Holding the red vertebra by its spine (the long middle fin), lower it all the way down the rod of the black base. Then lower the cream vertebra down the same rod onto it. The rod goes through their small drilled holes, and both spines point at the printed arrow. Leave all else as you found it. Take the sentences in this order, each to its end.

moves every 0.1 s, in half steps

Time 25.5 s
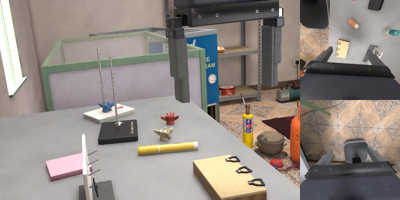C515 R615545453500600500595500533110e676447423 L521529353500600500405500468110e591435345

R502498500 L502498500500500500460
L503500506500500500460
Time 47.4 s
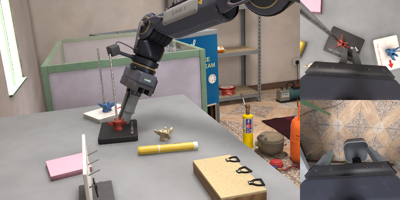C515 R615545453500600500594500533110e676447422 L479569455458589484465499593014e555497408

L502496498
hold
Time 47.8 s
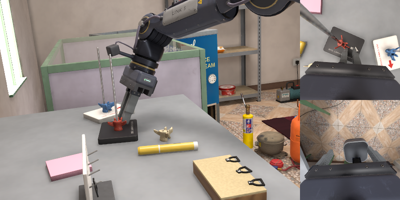C515 R615545453500600500595500533110e676447422 L478569455458589485465499593014e555497408

L506492497498500500500
L512486498
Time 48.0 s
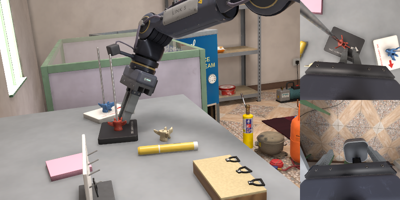C515 R615545453500600500595500533110e676447422 L479569454458589484464500593014e555496408

L518478500498502500500
L522472497500506500540
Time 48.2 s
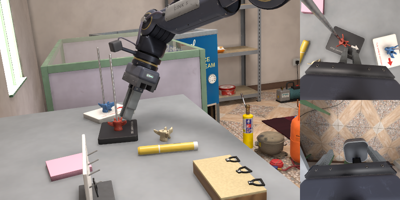C515 R615545453500600500595500533110e676447422 L481567455458589484466501594014e556494408

L529470490500516500540
L536474481500528500540
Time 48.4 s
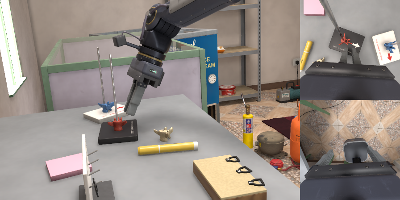C515 R615545453500600500594500533110e676447422 L484564453456589487473501596021e557486405

L543484470500544500540
L546490462500556500528e501414427
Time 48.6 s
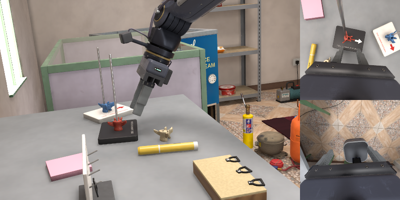C515 R615545453500600500594500533110e676447422 L488562450455589495490501600050e558476400

L549494456500564498500
L551498453500566498500
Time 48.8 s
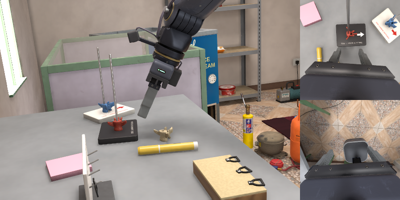C515 R615545453500600500594500533110e676447422 L493562445455589506515501599056e558467391

L553500453500568498500
L553498455500568498500
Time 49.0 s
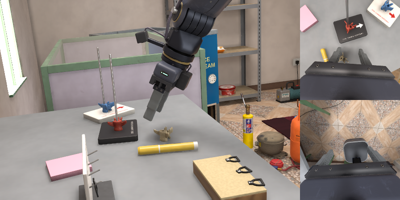C515 R615545453500600500595500533110e676447423 L499562441458589517540501592056e558462382

L549498458500560500500
L542498464500550500500
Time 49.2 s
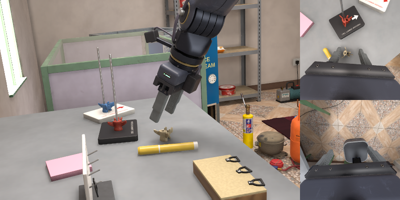C515 R615545453500600500595500533110e676447423 L503562436462589526558501581056e558458374

L529498474500536498500
L518500482500524498500
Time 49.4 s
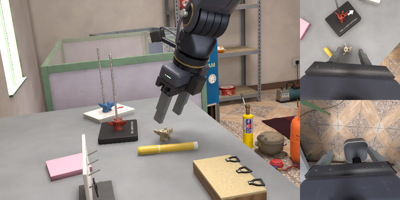C515 R615545453500600500595500533110e676447423 L505562435465589529566501575056e557457368

L511500491500512498500
hold
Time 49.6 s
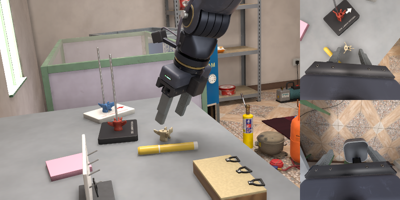C515 R615545453500600500594500533110e676447423 L507562433468589531570500571056e557457366

L504498499500500500500
L502498500
hold
